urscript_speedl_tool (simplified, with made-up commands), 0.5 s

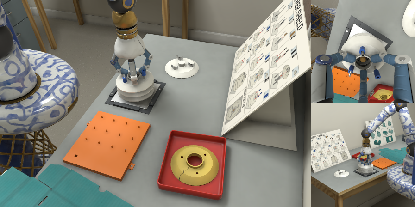R -98 545 696, 1 100 0, 92 -1 -39, 38, tips 0 -27 131, 23 14 132, -24 15 132. Base. Camera 614, -4 69 72, 100 6 0

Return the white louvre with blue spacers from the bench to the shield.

speedl(in_tool([0.000, 0.000, 0.000, 0.00, 0.00, 0.00]), a=5)
rq_move(176)
set_thumb([0.000, -0.011, -0.001])
set_index([0.013, 0.011, 0.004])
set_middle([-0.014, 0.009, 0.005])
set_base([0.000, 0.000, 0.000])
